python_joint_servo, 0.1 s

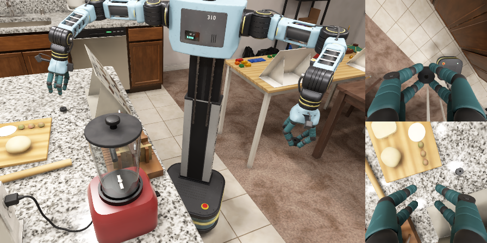R joints 79 90 -88 99 -104 74 -6, 435 -532 200, 15 -19 -97, -94 -32 -9, 34, tips 18 -25 131, 19 25 131, -19 25 131, -19 -25 131. L joints 89 73 -96 92 -91 83 -72, 472 419 206, 0 0 -100, -2 -100 0, 9, tips 19 13 131, 19 -13 130, -19 -11 130, -19 13 130. Torso joints 893. Base. Camera 1245 227 729, -80 -21 -56, -28 96 5
right.servo_j([1.383, 1.573, -1.542, 1.734, -1.821, 1.296, -0.106])
right.gripper.move(0.034)
right.move_thumb(0.018, -0.025, 0.131)
right.move_index(0.019, 0.025, 0.131)
right.move_middle(-0.019, 0.025, 0.131)
right.move_ring(-0.019, -0.025, 0.131)
left.servo_j([1.556, 1.280, -1.674, 1.613, -1.582, 1.454, -1.254])
left.gripper.move(0.009)
left.move_thumb(0.019, 0.013, 0.131)
left.move_index(0.019, -0.013, 0.130)
left.move_middle(-0.019, -0.011, 0.130)
left.move_ring(-0.019, 0.013, 0.130)
torso.move(0.893)
base.move(0.000, 0.000, 0.000)

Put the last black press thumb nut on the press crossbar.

right.servo_j([1.308, 1.603, -1.597, 1.592, -1.705, 1.195, -0.174])
left.gripper.move(0.000)
left.move_thumb(0.019, 0.010, 0.130)
left.move_index(0.019, -0.009, 0.128)
left.move_middle(-0.019, -0.007, 0.128)
left.move_ring(-0.019, 0.008, 0.128)
